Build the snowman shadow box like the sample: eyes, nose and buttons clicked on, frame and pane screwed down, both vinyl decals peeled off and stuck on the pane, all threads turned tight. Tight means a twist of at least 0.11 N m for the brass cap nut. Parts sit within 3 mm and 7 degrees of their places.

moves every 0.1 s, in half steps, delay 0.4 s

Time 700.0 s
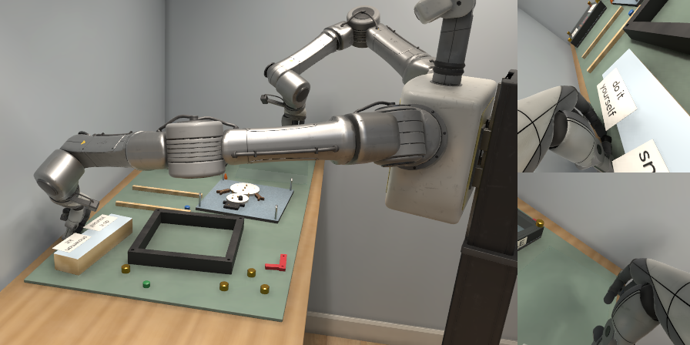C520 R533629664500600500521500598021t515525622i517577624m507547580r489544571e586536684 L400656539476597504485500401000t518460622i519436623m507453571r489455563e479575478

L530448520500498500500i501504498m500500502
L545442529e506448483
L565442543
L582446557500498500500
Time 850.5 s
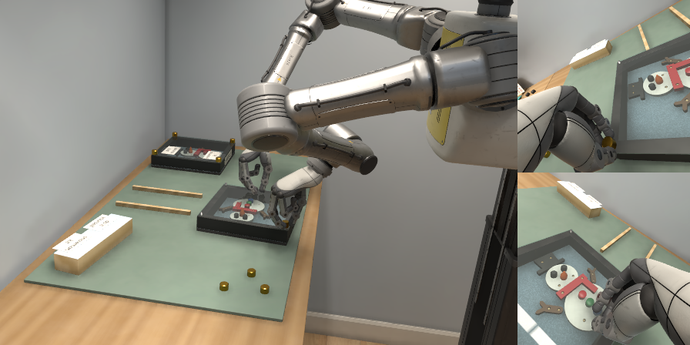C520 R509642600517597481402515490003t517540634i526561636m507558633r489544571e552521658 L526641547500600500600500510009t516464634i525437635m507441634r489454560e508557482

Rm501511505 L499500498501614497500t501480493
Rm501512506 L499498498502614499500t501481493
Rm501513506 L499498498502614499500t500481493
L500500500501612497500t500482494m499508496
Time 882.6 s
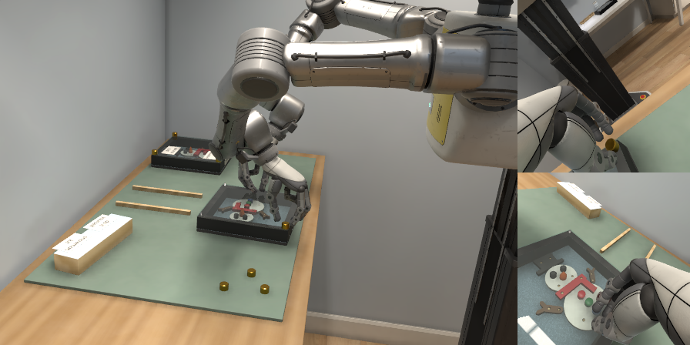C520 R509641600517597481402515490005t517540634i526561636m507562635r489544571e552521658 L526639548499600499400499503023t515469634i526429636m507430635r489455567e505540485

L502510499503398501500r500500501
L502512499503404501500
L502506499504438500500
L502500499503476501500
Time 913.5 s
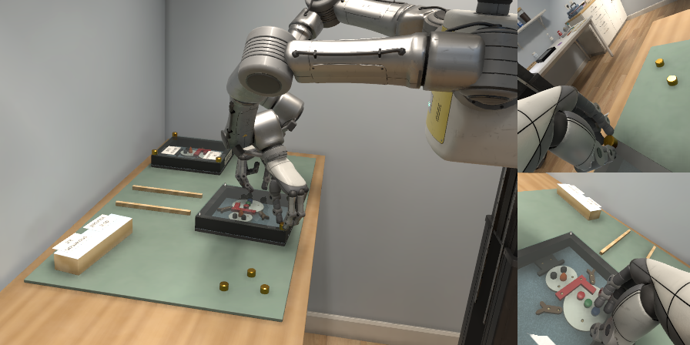C520 R508640599517597480402515490027t515529634i526572635m507572635r489544571e552520658 L525639548500600501432499573011t517461634i526432636m507437635r489454560e509538502

R504500500 L429496458500532500500r500501506
R507492500 L413494451498542501500i500500499r500501506
R506464499502500499500 L402490446498554501500i500502499r500501505
R504448491 L394488441498562501500r500501503
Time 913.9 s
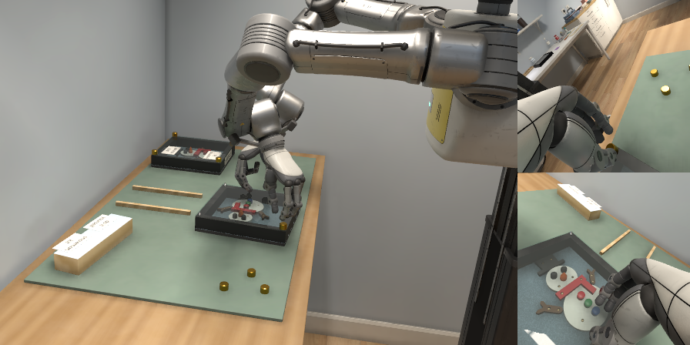C520 R508640599517597480402515490030t515528634i526573635m507573635r489544571e552520658 L518634544500600501438499578024t515469634i526427636m507430635r489455564e508533500

R503466466501498502500 L390488439499566503500
R506492439501496502500 L390488439499570503500
R505504418504494502500 L389488440499570503500e497468474
R506508404505492504500 L392490442499564503500e496474470
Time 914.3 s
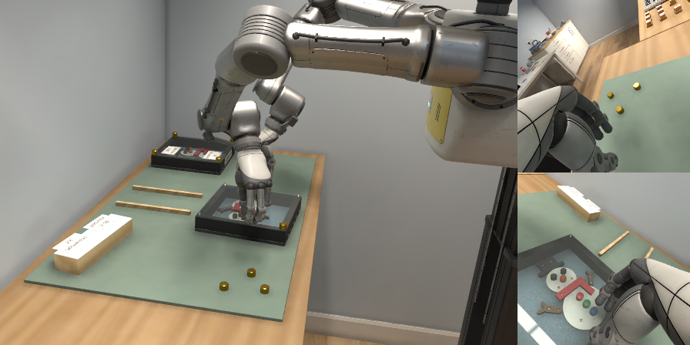C520 R509634599517597481402515490030t515528634i526573635m507573635r489544571e553514658 L497632533501600500472500596027t515471634i526427635m507428635r489456571e507529496

R508510391506492506500 L402490446499556503500e496482465
R509510381506492506500 L413490451501548502500
R510514378506490506500e434544411 L426492457501538502500
R509514377507488508500e438540402 L440494465499528503500e496504486
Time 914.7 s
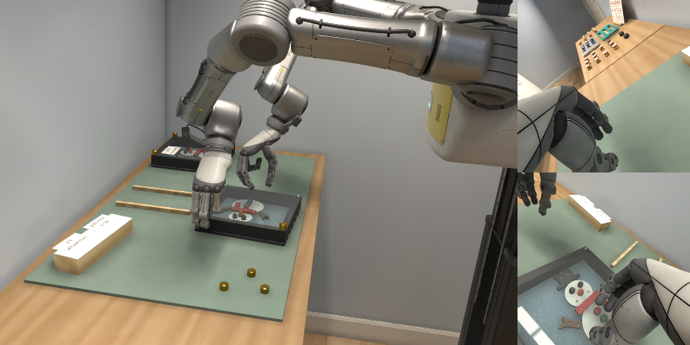C520 R510634583516597484402514486030t515528634i526573635m507573635r489544571e546519652 L473630520501600500523500597027t515471634i526428635m507428635r489457571e506522489

R508514379508488509500e445542398 L454498473499520503500e498508485
R509514381506490510500e452540394 L468498481501512502500
R511514380505490509500 L485498490501506502500
R509514381505488509500
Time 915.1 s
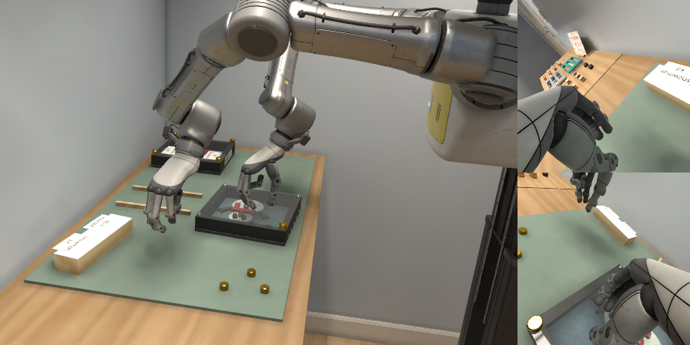C520 R511637557512599490403510479030t515528634i526573635m507573635r489544571e532529634 L456629511501600500550500587027t515471634i526428635m507428635r489457571e505519482

R508512382505488509500
R508512387505490509500
R509510395504492507500
R508508410501494506500
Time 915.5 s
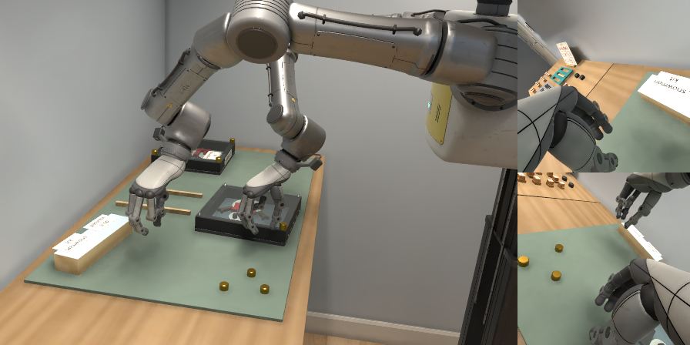C520 R512641530507600495404505471030t515528634i526573635m507573635r489544571e524537609 L451629509500600500555500583027t515471634i526428635m507428635r489457571e505520480

R507506424501494506500
R506502439
R505500453499498503500
R503500466499498503500
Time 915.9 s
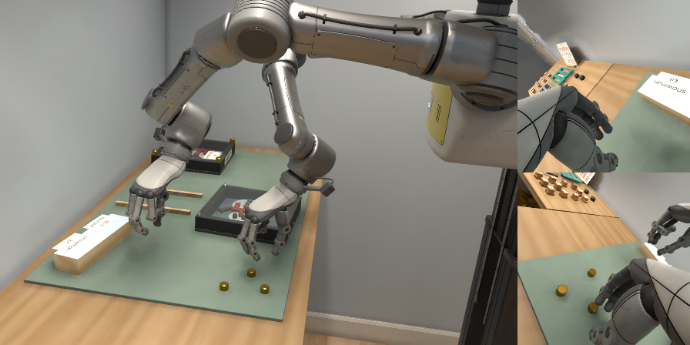C520 R514644507502600499406502466030t515528634i526573635m507573635r489544571e522543586 L451629509500600500555500583027t515471634i526428635m507428635r489457571e505520480

R503498485
hold
hold
hold
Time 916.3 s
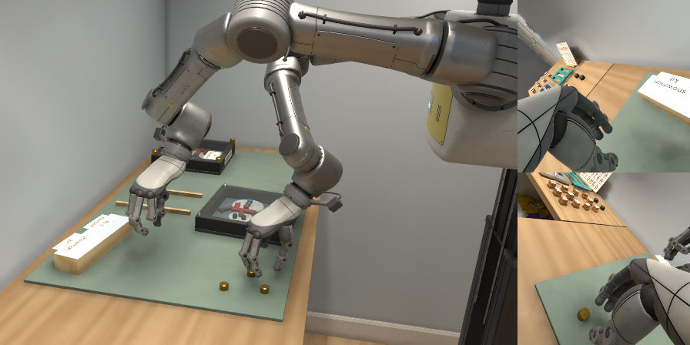C520 R514645496500600500407500463030t515528634i526573635m507573635r489544571e523545576 L451629509500600500555500583027t515471634i526428635m507428635r489457571e505520480

hold
hold
R503498505 L504496502
hold
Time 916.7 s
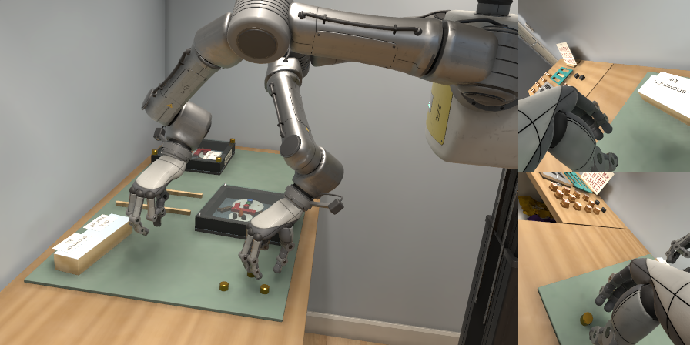C520 R514644495500600500407500463030t515528634i526573635m507573635r489544571e523545576 L451629509500600500555500583027t515471634i526428635m507428635r489457571e505520480

L504498502
hold
hold
R500520493
R500538484
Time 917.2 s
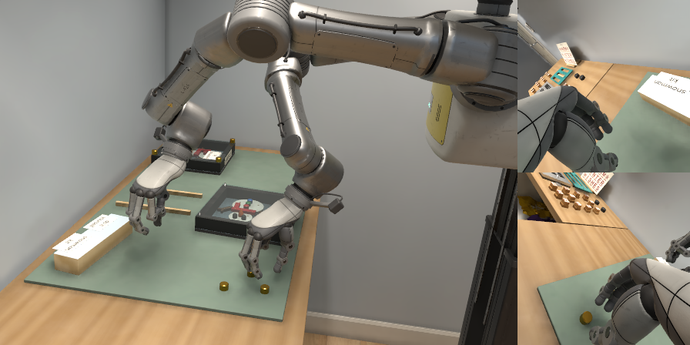C520 R514644496500600500407500463030t515528634i526573635m507573635r489544571e523545576 L451629509500600500555500583027t515471634i526428635m507428635r489457571e505520480

R502536487
R502524496
R503516501
R502508503
R502502503
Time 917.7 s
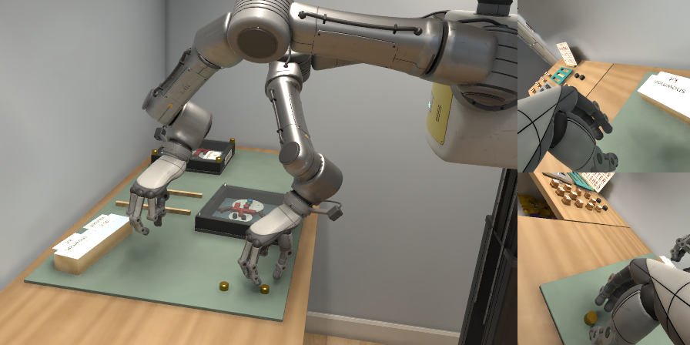C520 R514650494500600500407500463030t515528634i526573635m507573635r489544571e524550573 L451629509500600500555500583027t515471634i526428635m507428635r489457571e505520480

hold
hold
Rt501504500i500496500m500496500
Rt501506500i500495500m500495500
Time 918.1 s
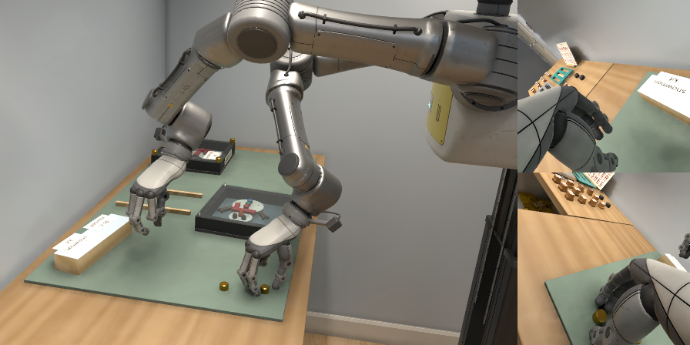C520 R514653493500600500407500463030t515528634i526573635m507573635r489544571e525552573 L451629509500600500555500583027t515471634i526428635m507428635r489457571e505520480

Ri500495500m500495500
Rt501506500i500494500m500495500
Rt501505500i500495500m500495500
Rt501505500i500494500m500495500
Rt501506500i500494500m500494500
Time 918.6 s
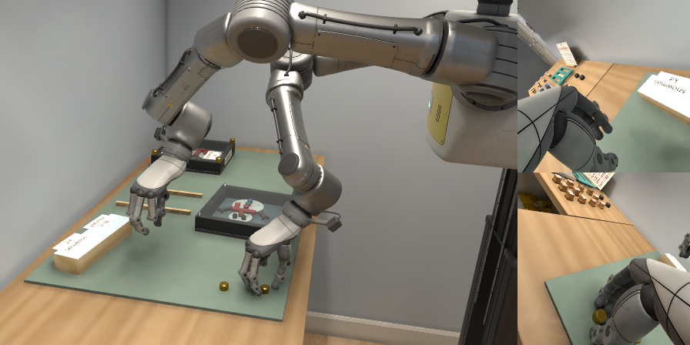C520 R514653493500600500407500463022t515531634i526569636m507569635r489544571e525552573 L451629509500600500555500583027t515471634i526428635m507428635r489457571e505520480

Rt501504500i499494500m500494500
Rt501506498i499498499m500498499
Rt501513496i498496498m499496497r500500498
Rt502520493i498493497m499493496r500500497
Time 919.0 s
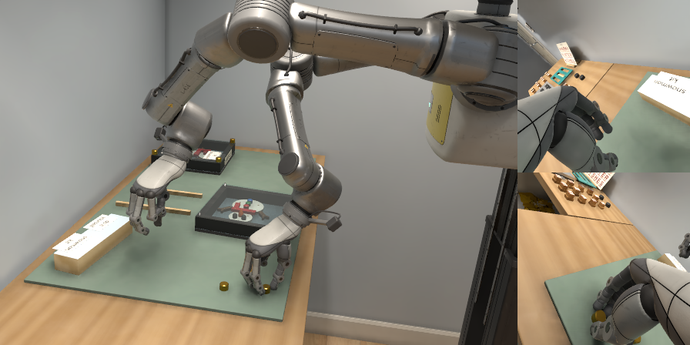C520 R514653493500600500407500463014t516533635i526563636m507563636r489544571e525552573 L451629509500600500555500583027t515471634i526428635m507428635r489457571e505520480

Rt502521493i498491497m499492496r500500497
Rt502520493m500491496r500500497
Rt502519494r500500497
Rt501519494r500500497
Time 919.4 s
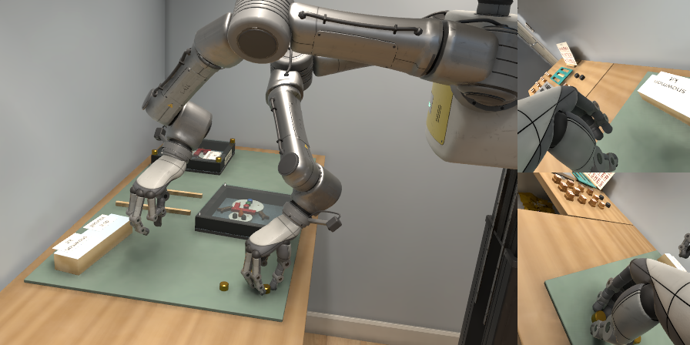C520 R514653493500600500407500463011t516535634i525562636m506562635r489544570e525552573 L451629509500600500555500583027t515471634i526428635m507428635r489457571e505520480

Rt501519494r500500497
Rt501519494r500501497
R504496502t501519494r500501497 Lt501496500i500502500m500503500
R504490502t501519494r500501497 Lt501492500i500506500m500507500
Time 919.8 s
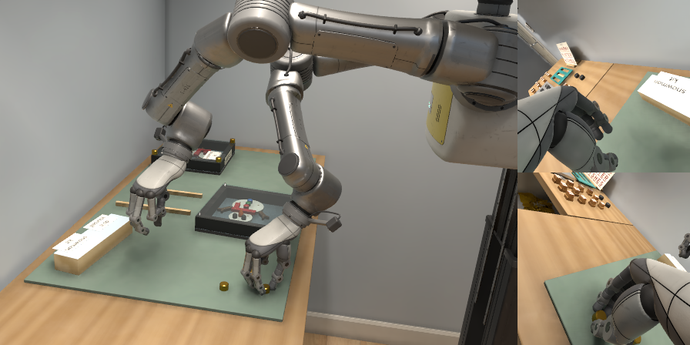C520 R514653493500600500407500463010t516536634i525562636m507563635r489544566e525552573 L451629509500600500555500583027t515471634i526428635m507428635r489457571e505520480

R503484505t501519494 Lt502490500i500509500m500510500
R504480511t501519494r500501498 Lt501495500i500509500m500505500
R506478522t501519494 Lt501495500i500504500m500505500
R508474534t501519493i498490496r500501499 Lt500496499i499501500m500502499
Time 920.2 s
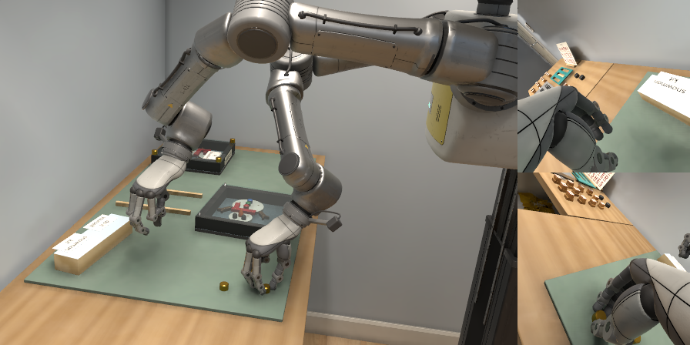C520 R514652494500600500407500463010t516536634i525562636m507563635r489545562e524551573 L451629509500600500555500583022t515468634i526430635m507430635r489457571e505520480

R509470555t501519493 L504494502t502482493i498506497m500509496r500500498
R511468575t500519494 L509490504t500498499i500501500m500501500r500500501
R509470594502502499500t500519494 L515488505t501489496i499506498m500505498r500500499
R507472612t500519494i499491497 L517488506501504502500t500490496i499506498m499504498r500500497
